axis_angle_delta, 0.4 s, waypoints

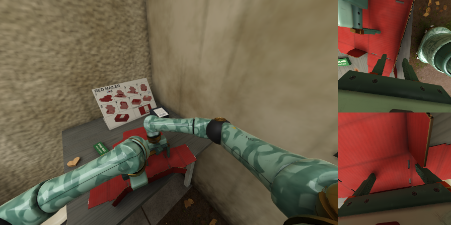R 513 -142 17, -24 1 -97, -2 -100 0, 110. L 413 -31 104, 23 0 -97, -97 2 -23, 44. Base. Head -26 34. Camera 159 -38 557, 75 -36 -55, -43 -90 0

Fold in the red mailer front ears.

right position: 0.0 0.0 -0.5; rotation: -0.13 0.81 0.58 0.5; gripper: 11.0
left position: -6.8 6.6 -1.0; rotation: 0.03 1.00 0.03 13.3
base: 0.0 0.0 0.0
